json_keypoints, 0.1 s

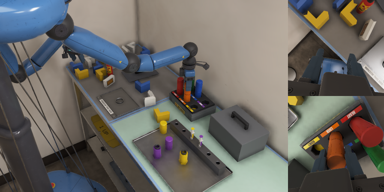R 521 -618 151, 1 -1 -100, 89 45 0, 36. L 457 25 213, 34 0 -94, 0 -100 0, 50. Base. Camera -739 -946 1104, 71 33 -62, 40 -91 -3
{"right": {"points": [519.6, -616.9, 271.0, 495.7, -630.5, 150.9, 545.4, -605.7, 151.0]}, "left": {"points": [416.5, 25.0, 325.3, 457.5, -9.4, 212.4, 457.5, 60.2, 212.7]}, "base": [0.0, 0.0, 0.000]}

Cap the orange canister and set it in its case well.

{"right": {"points": [519.4, -616.3, 264.7, 499.3, -627.1, 144.6, 541.4, -608.1, 144.8]}, "left": {"points": [415.8, 25.9, 325.5, 456.9, -8.6, 212.7, 456.9, 61.0, 212.9]}, "base": [0.0, 0.1, 0.000]}
